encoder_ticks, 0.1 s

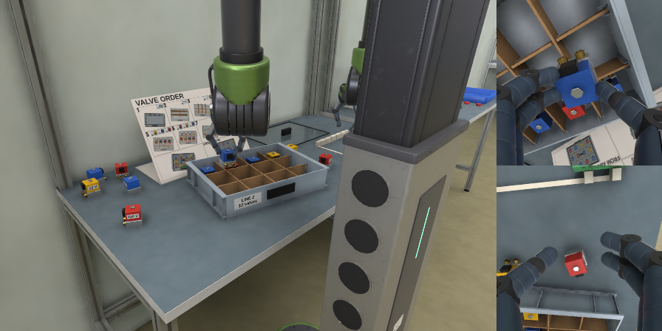R joints 65 -10 108 36 -81 115, 288 -510 151, 0 0 -100, -100 0 0, 44, tips 0 -31 146, 12 30 147, -12 30 147. L joints -46 1 96 -40 -95 -95, 402 -14 146, 1 0 -100, 73 68 0, 34, tips 0 25 145, 12 -28 146, -12 -25 147. Torso joints 816. Base. Camera -319 583 512, 66 -63 -41, -69 -73 1
2783,1939,3277,2456,1129,3358,44,0,-31,146,12,30,147,-12,30,147,1520,2060,3143,1588,966,970,34,0,25,145,12,-28,146,-12,-25,147,816,0,0,2048

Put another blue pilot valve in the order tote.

2784,1939,3277,2457,1129,3357,43,0,-30,146,12,30,147,-12,29,147,1453,2134,3054,1590,887,1087,19,0,9,140,12,-16,143,-12,-10,142,816,0,0,2048
